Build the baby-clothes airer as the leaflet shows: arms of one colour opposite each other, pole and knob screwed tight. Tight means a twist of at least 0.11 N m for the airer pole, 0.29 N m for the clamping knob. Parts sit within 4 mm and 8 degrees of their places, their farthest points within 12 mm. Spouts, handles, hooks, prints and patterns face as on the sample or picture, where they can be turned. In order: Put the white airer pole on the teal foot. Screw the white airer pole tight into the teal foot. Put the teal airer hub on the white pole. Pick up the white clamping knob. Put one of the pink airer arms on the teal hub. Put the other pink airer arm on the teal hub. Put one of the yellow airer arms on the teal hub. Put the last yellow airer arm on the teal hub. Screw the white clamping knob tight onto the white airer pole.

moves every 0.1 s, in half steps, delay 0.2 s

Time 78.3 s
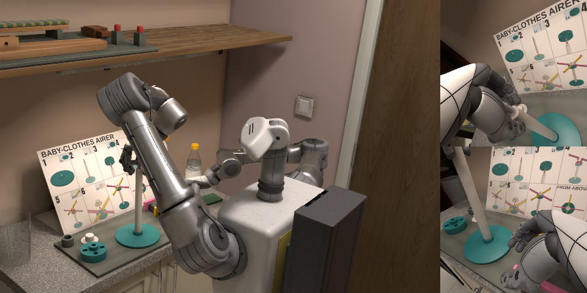C521 R480709630470576443412500547044t514521634i526581635m506581635r489543571e600665673 L447667615500600501600500502029t515472634i526427635m506427635r489456570e453586536

L502500495498412501500
L503498496500426500500
L503500496499456498500
hold
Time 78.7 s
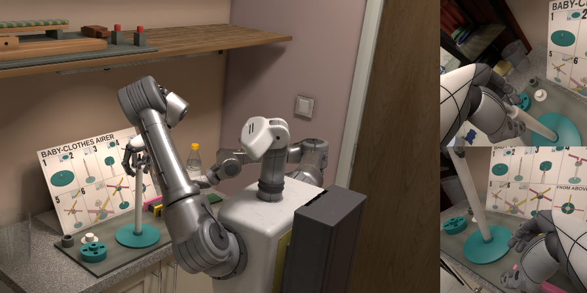C521 R480709630470576443412500547044t514521634i526581635m506581635r489543571e600665673 L447668615499600500584500555029t515472634i526427635m506427635r489457571e459590546

hold
L500498496500500500500
Lt500499500i500501500m500501500
Lt501496500i500504500m500504500
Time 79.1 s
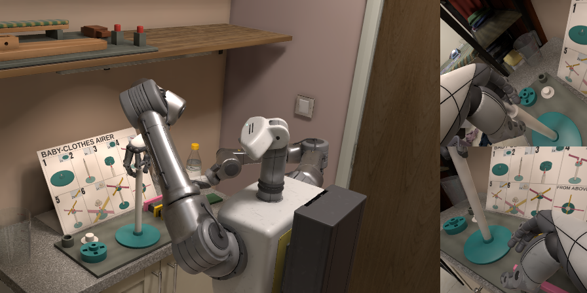C521 R480709630470576443412500547044t514521634i526581635m506581635r489543571e600665673 L448668615500600500575500566029t515472634i526427635m506427635r489457571e460593550

L501500497
Lt501496500i500504500m500504500
Lt501497500i500504500m500504500
Lt501497500i500504500m500504500
Lt500501500i500504500m500504500
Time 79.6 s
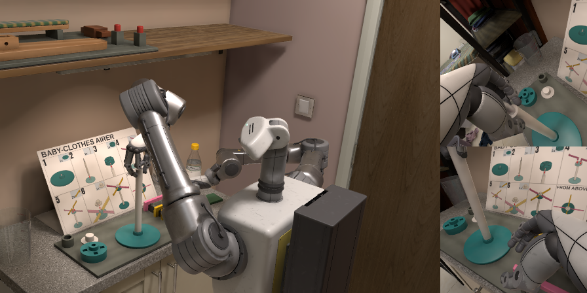C521 R480709630470576443412500547044t514521634i526581635m506581635r489543571e600665673 L448668615500600500575500566021t515468634i526431635m506431635r489457571e460593550

Li500505500m500499500
Lt500498500i500501500m500501500
Lt501492498i499501499m500502499r500500498
L501498497500506500500t501493499i499500499r500500497
L500498496500528500500i499501499r500500497
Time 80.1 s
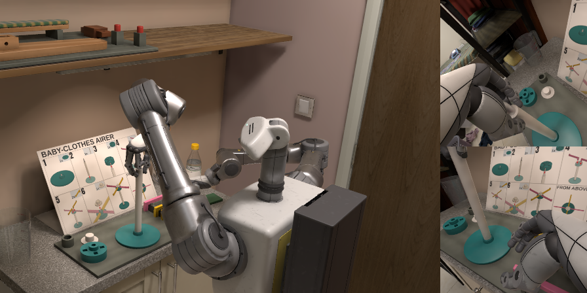C521 R480709630470576443412500547044t514521634i526581635m506581635r489543571e600665673 L448668615500600500575500566018t515469634i526435636m507433635r489457571e460593550

L500498496500556500500t500496499i500502499r500500497
L500498496500580500500r500499497e484470452
L500498496500594500500t500495499m500503499
L500498496502600499500t500494499i500502500r500499498
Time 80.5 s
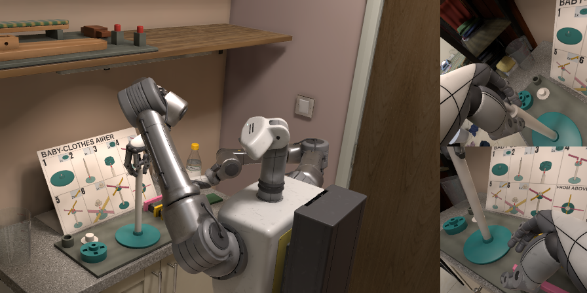C521 R480709630470576443412500547044t514521634i526581635m506581635r489543571e600665673 L448668615500600500587500550017t516467634i525434635m507434635r489457568e458590546

L500498496502600499500r500499498e445488427
L500498496502600499500t500494499
L500498496500600500500
L498498496500602500500
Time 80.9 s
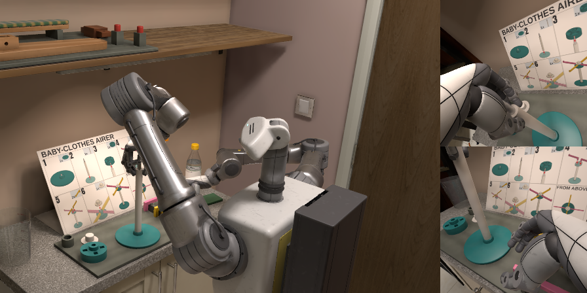C521 R480709630470576443412500547044t514521634i526581635m506581635r489543571e600665673 L448668615500600500599500484016t516467634i526434635m507434635r489455565e451585533

L498498496502602499500e412550429
L498498496502600499500
L498498496501598497500
L498498496501590497500
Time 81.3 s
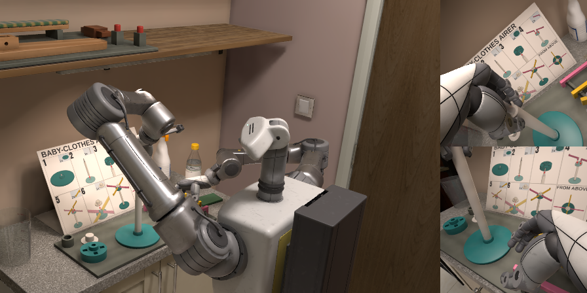C521 R480709630470576443412500547044t514521634i526581635m506581635r489543571e600665673 L448668615499600499564500423016t516467634i526434635m507434635r489455564e435591517

L496498497503576496500
L499498498503546496500
hold
hold
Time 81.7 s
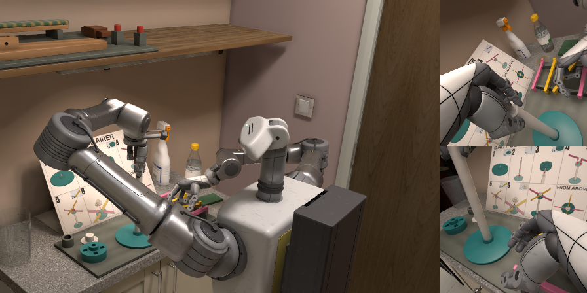C521 R480709630470576443412500547044t514521634i526581635m506581635r489543571e601665673 L448668615499600500501500400016t516467634i526434635m507434635r489455564e418610509

hold
L499498498500496500500t500495498m500502499
L499500498500488500500t500498500i500501500m500501500e511482504
L501500497500466500500t500501500i500499500m500499500
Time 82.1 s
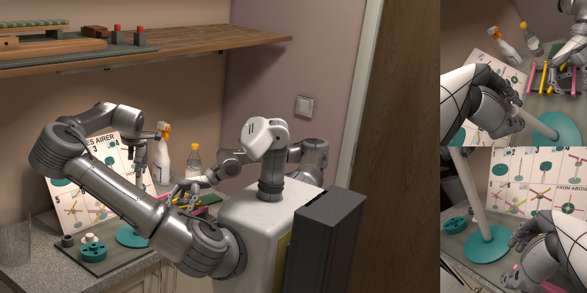C521 R480709630470576443412500547044t514521634i526581635m506581635r489543571e601665673 L448668615500600500498500400016t516467635i526434635m507434635r489455564e417611509

L501498497500444500500
L503498496500424500500i500498500m500498500
L503498496500412500500t500501500m500498500
L501498497501406502500t500503500i500497500m500496500e586428558
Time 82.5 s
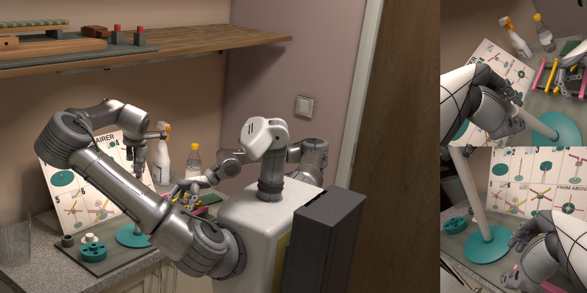C521 R480709630470576443412500547044t514521634i526581635m506581635r489543571e600665673 L448668615500600500526500403019t515468635i526433635m507433635r489455564e426599511

L499498498499406503500t499505500i500494500m500494500r500501502
L498498496499404503500t499503500r500501504
L500498496499406503500r500501505e580474577
L502498495498416501500i499499500r500501505
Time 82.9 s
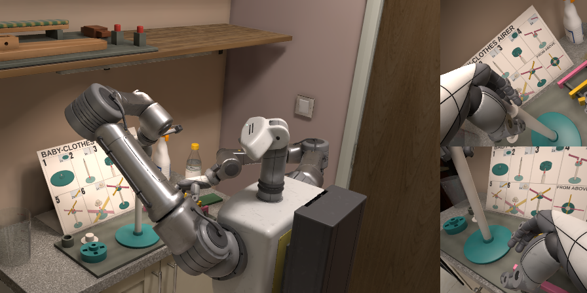C521 R480709630470576443412500547044t514521634i526581635m506581635r489543571e600665673 L448668615501600500579500439027t515472635i526429635m507428635r489456565e442587523

L503498496498430501500
L501498497498458501500
L500500496498482501500
hold
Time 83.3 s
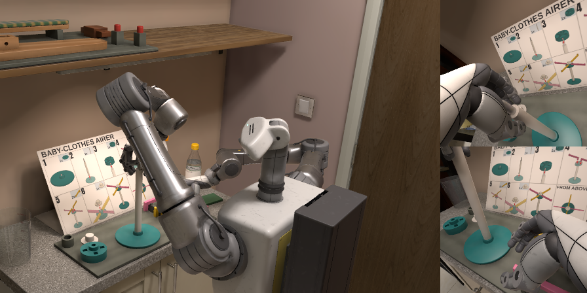C521 R480709630470576443412500547044t514521634i526581635m506581635r489543571e600665673 L448668615500600500599500485030t515472635i526426636m507426635r489457570e451585532

hold
Lt501496500i500502500m500502500
Lt501493500i500505500m500505500
Li500505500
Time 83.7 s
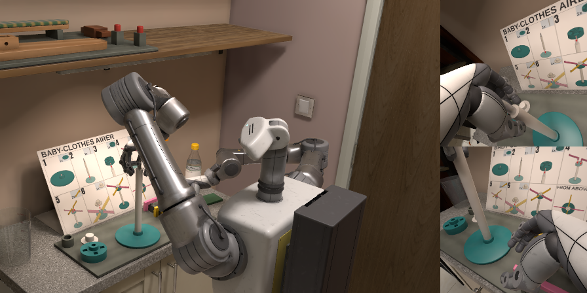C521 R480709629470576443412500547044t514521634i526581635m506581635r489543571e600665673 L447668615500600500600500494030t515472635i525426636m507426635r489457571e452585534

L501498497t501494500i500505500m500505500
Lt500500499i500506500m500505500
Lt500500499i500505500m500505500
Li500501500m500505500
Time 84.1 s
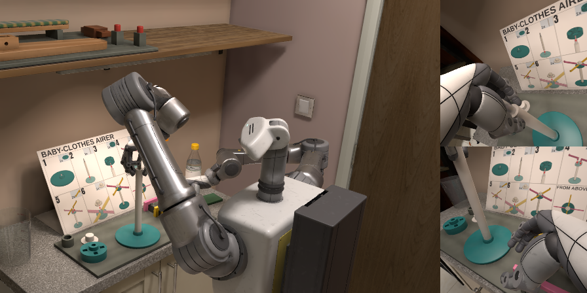C521 R480709630470576443412500547044t514521634i526581635m506581635r489543571e600665673 L448668615500600500600500493019t516467635i525432636m507432635r489457571e452585535

Lt500497499i500502499m500501499
Lt502481495i499509497m500506497r500500499
Lt503469489i498515495m499512494r500500497
Lt503469488i497515494m499513493
L501502497t503470488i497515494m499514493r500500497
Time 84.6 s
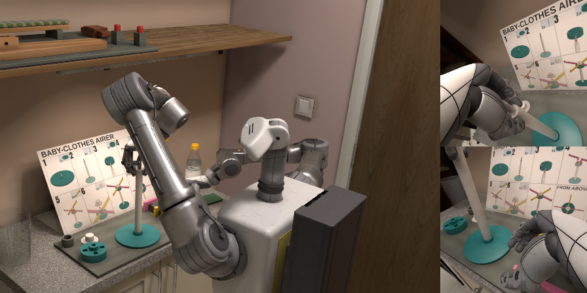C521 R480709630470576443412500547044t514521634i526581635m506581635r489543571e600665673 L448668615500600500600500493015t516466634i526435635m507435635r489457570e453585535

L498506496t503471488i497516494r500500497
L498508496500508500500t503470488r500500497
L498508496500516500500t504466485i496518493m500515493r500500497
L498510496500534500500t504463483i496520492m500517492r500499497e481500480
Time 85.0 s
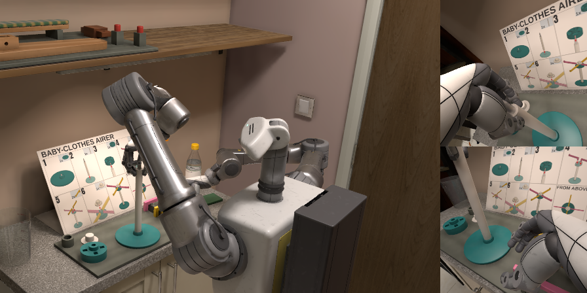C521 R480709630470576443412500547044t514521634i526581635m506581635r489543571e600665673 L448668615500600500600500493013t516465634i526436635m506436635r489457567e452586535

L498510496500550500500t505461481i496521491m499518491r500499497
L498508496500560500500t505460481
L499508498500560500500t505461480m499519490r500499498
L497508499500540500500t504462481i494521491m502516492
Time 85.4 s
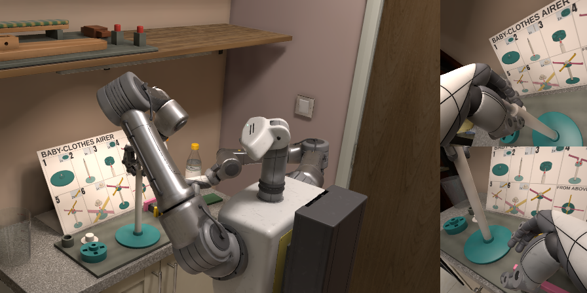C521 R481709629470576443412500547044t514521634i526581635m506581635r489543571e600665673 L448668615499600500594501467012t516464634i527436635m505437635r489456563e447585528

Lt504462481r500499499
L500508500t504462481r500498499
Lt504462481i494522490
L500508500501506497500t504462481
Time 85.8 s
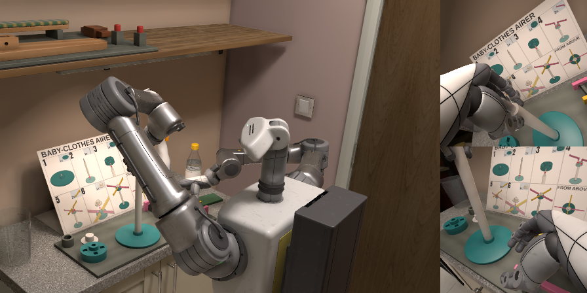C521 R480708629470576443412500547044t514521634i526581635m506581635r489543571e600665673 L448668615499600500584501446011t516464634i528436635m505438634r489455561e443587524

L498508501501538497500t504462481i494523490
L500508500499570498500t504462481e437536453
L499508498499590498500t504462481e421554443
L502508499501588497500t504463482i494526489e420566450
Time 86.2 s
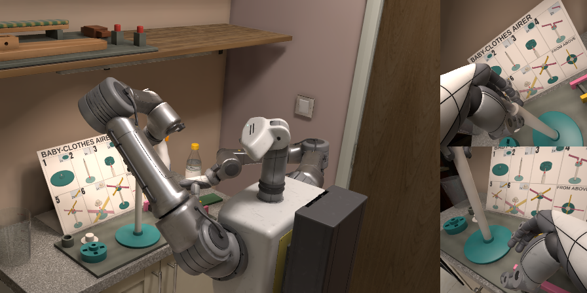C521 R480709629470576443412500547044t514521634i526581635m506581635r489543571e600665673 L448668615499600500579500439011t516464633i527435636m505438634r489453560e440588522

L504508500501560497500t504463482m500513493
L506506499t504462482i494527488m500510494
Lt504463482i492527488m500508496
Lt504463481m500507496
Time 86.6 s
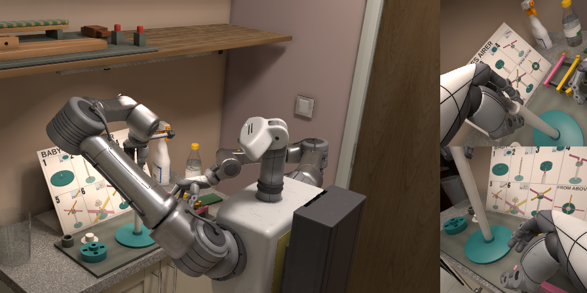C521 R480709629470576443412500547044t514521634i526581635m506581635r489543571e600665673 L446669615499600500537500407009t516463633i529434636m506443633r489453560e427597512

Lt504463481i493528487m500506496
L505506497500508500500t504463481
L505506497500542500500t504463482i494529487
L506506499499572498500t503464483m500506497
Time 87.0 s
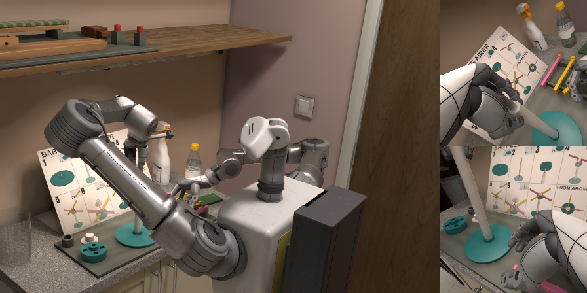C521 R480709629470576443412500547044t514521634i526581635m506581635r489543571e601665673 L447669615500600500535500406009t517462633i526432636m506443632r489453560e426598511

L501506497499560498500t503465483
Lt503465483i496531486m500504499
Lt503465483i495532486m500503499
Lt502467484i495534485
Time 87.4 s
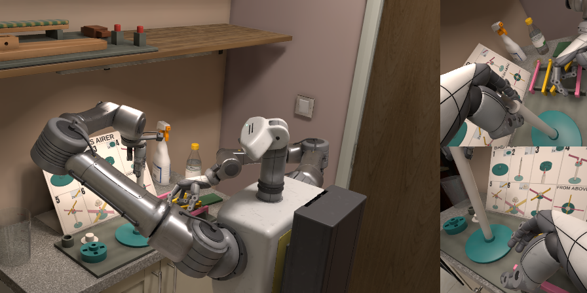C521 R480709630470576443412500547044t514521634i526581635m506581635r489543571e601665673 L447669615500600500502500400007t517461633i525431636m506445631r489453560e418609509

Lt501474489i496526490m500501500
L502506495498498501500t500491497i497509498
L502506495498494501500t500501500i499500500m500499500
L504502494498494501500i501500500
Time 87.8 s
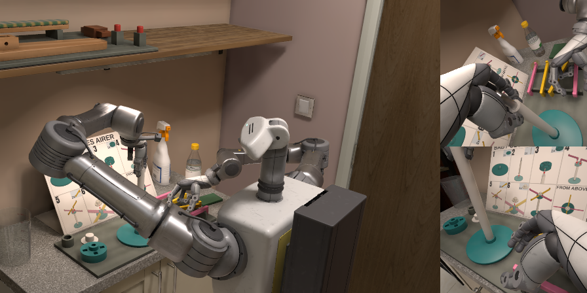C521 R480709630470576443412500547044t514521634i526581635m506581635r489543571e601665673 L447669615500600501499501400007t517461633i525429637m506446632r489453560e418610509

L505498493497494499500t500501500i500500499m500499500
L505494493498496501500t500501500m500499500
L504492494500490500500t500503500i499499499m500497500
L505492496500462500500t499507500i499497499m500489501r500501503e534452510
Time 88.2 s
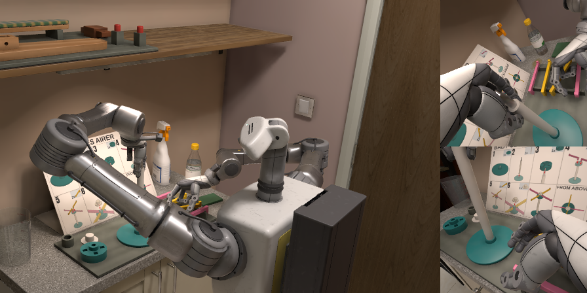C521 R480709630470576443412500547044t514521634i526581635m506581635r489543571e600665673 L447669615500600500504500400010t517462633i526426637m506444632r489453560e418609509

L505494496500430500500t498509501i499496499m501483502r500501505
L505494497501412502500t499508501i500498499m501481503r500501506
L502496499501406502500i501501500r500501506
L499498498499406503500i501503500m501498501r500501505e588438566
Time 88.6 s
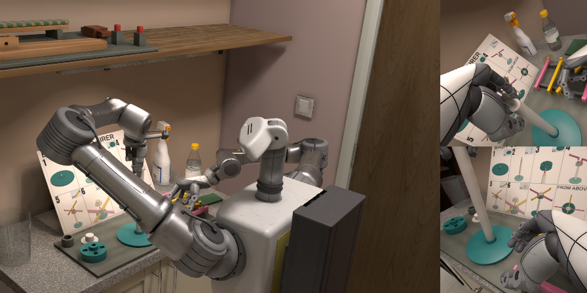C521 R480708629470576443412500547044t514521634i526581635m506581635r489543571e601665673 L448668615501600500536500407027t515469633i525422636m506430634r489454564e429596512

L496500497499406503500i501504500m500503500r500502504
L498498496499406503500i500503500
L500498496501406502500m500502500r500501502e576482579
L503498496501408502500
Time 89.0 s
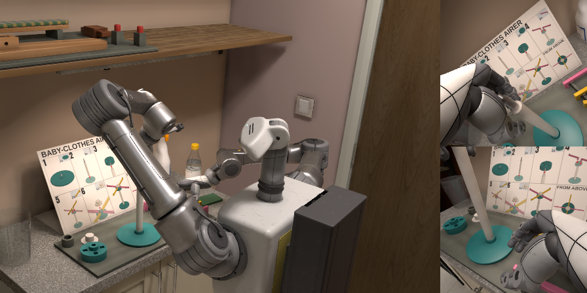C521 R480709630470576443412500547044t514521634i526581635m506581635r489543571e600665673 L448668615501600500585499448031t515472634i526425636m507425635r489456570e445586525

L501498497499414503500
L501498497498444501500
L501498497498476501500
hold
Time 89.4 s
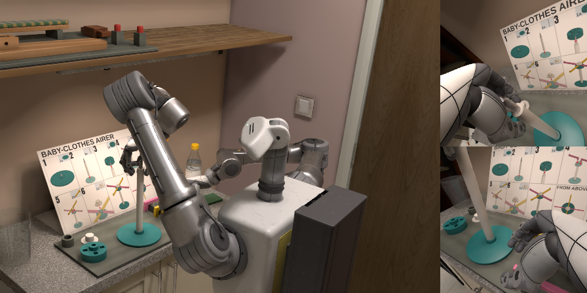C521 R480709630470576443412500547044t514521634i526581635m506581635r489543571e600665673 L448668615500600500600500507030t515472634i526426636m507426635r489457571e455585538

hold
hold
hold
Lt500498500i500504500m500503500
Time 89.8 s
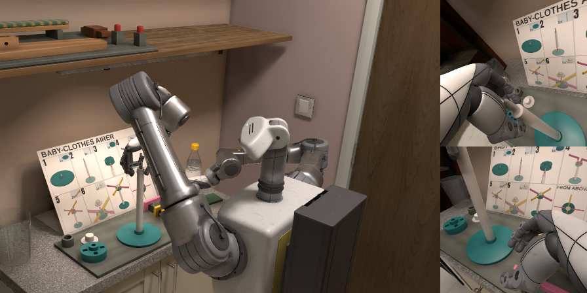C521 R480709629470576443412500547044t514521634i526581635m506581635r489543571e600665673 L448668615500600500599500511030t515472634i526426636m507426635r489457571e456586538

Lt501497500i500506499m500505500
Li500506499
L500498496t500497500i500505500m500505500
Lt500501500m500505500
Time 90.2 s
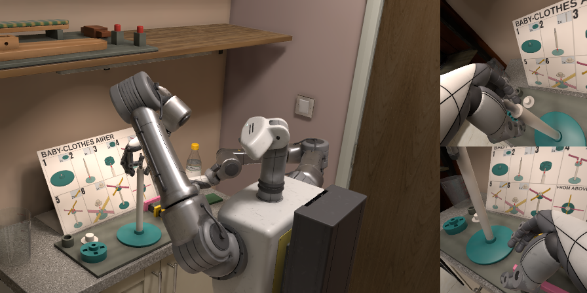C521 R480709630470576443412500547044t514521634i526581635m506581635r489543571e600665673 L448668615500600500599500511026t515471634i526429636m507429635r489457571e456586539

Li500504500m500505500
Li500505500m500505500
Li500505500m500505500
Li500499500m500505500
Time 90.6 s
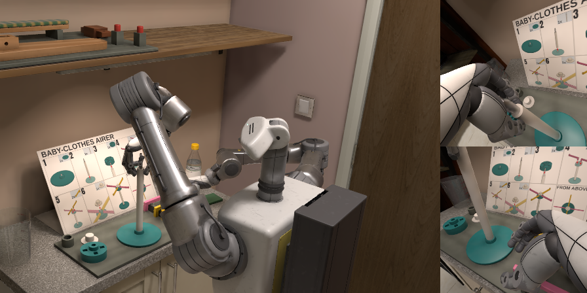C521 R480709630470576443412500547044t514521634i526581635m506581635r489543571e600665673 L448668615500600500599500511020t515471634i526435635m507435635r489457571e456586538

Lm500505500
Lm500505500
Lt500498500i500502500m500500499
Lt501483496i498510497m499506496r500500498
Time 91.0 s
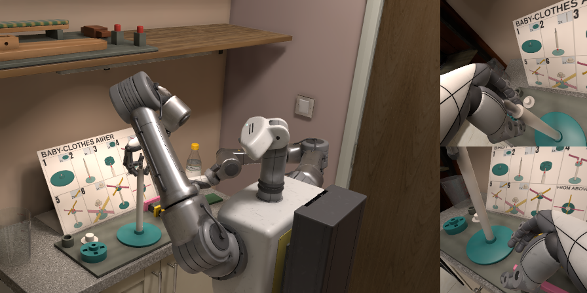C521 R480709630470576443412500547044t514521634i526581635m506581635r489543571e600665673 L448668615500600500599500511017t515471634i526435636m507441635r489457571e456586538

Lt500498500i500502500m500501500r499500500
Lt500493499i499504499m500502500
Lt502478493i498512495m500506497r500500498
Lt503471490i497516494m499510494
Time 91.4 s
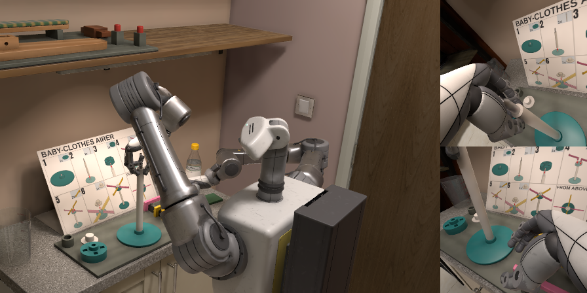C521 R480709630470576443412500547044t514521634i526581635m506581635r489543571e600665673 L448668615500600500599500511011t515469634i526436636m506446633r489457570e456586538

Lt502479494i498512496m499506497r501500497
L499500498t502478493i497515495m500502500r500500497
L496504497t502475491i497517494m500502500r500500497
L496508497500502500500t502472488i497520492m500504497r500500497
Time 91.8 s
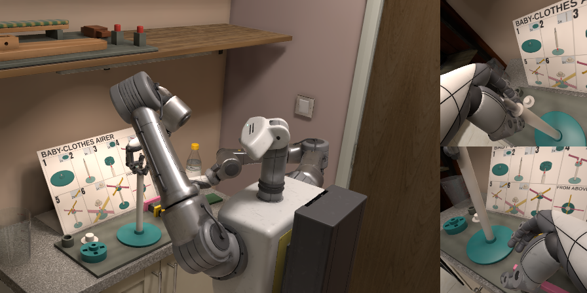C521 R480709630470576443412500547044t514521634i526581635m506581635r489543571e600665673 L448668615500600500599500511006t516466634i526435636m506453630r489457569e456586538

L496510497500510500500t503467486i496521491m499506496r500499497
L497510499500524500500t504464483i495523490m499506496r500499497
L497510499500544500500t504463482i494524489r500499497e478498473
L496510497500558500500t504461481i496528488m499506497r500499497e468498462
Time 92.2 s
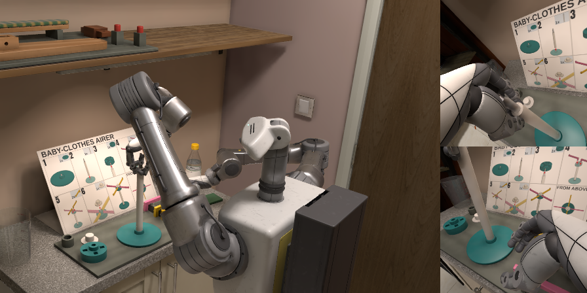C521 R481708629470576443412500547044t514521634i526581635m506581635r489543571e600665673 L448668615500600500600500504004t516465633i524435636m506455629r489456564e455585537

L496508497499562498500t504462483i495527489m499507497e459502457
L503506501499550498500t503465484i490525490m499508496r500499498
L506506504499528498500t504464483i492526489m499508496r500499499
L507502501500510500500t502475487i495518492m499507497
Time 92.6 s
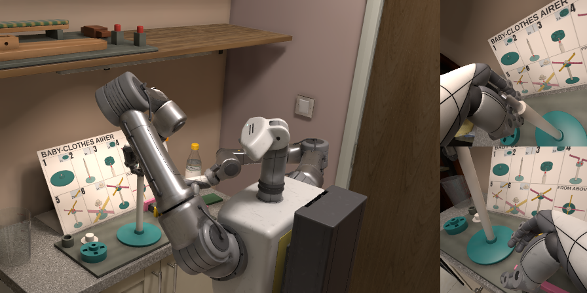C521 R480708629470576443412500547044t514521634i526581635m506581635r489543571e600665673 L447669614500600500595500470000t517459632i528440635m506457629r489455561e450584530

Lt502476487i496522490
Lt502476487
L502502499500524500500t502476487i496524490
L503502501499564498500t502476486
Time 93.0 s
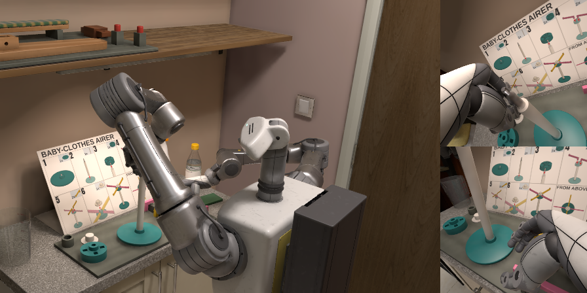C521 R480709630470576443412500547044t514521634i526581635m506581635r489543571e600665673 L447669615500600500593500463000t519447629i524441636m505463627r489454560e448585528

L502500499500572500500t502475486
L501500497502544499500t503475485i493523489
Lt503474485i493523489
Lt503474485
